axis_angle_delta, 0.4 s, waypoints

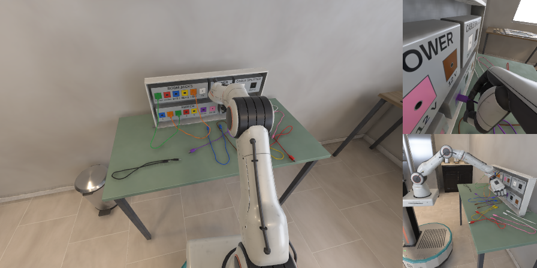R 869 -107 86, 45 11 -89, 11 -99 -7, 0, tips 23 56 154, 27 76 155, 10 64 89, -15 61 80, -31 60 73. Base. Camera 23 148 731, 71 -7 -70, -10 -100 0

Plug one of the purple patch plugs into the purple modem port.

position: 0.5 0.4 0.3; rotation: -0.19 -0.06 0.98 0.8; gripper: 0.0; thumb: 0.7 3.1 -2.2; index: 0.7 -3.0 -2.1; middle: 0.0 0.0 0.0; ring: 0.0 0.1 0.0; little: 0.1 0.0 0.0
base: 0.0 0.0 0.0
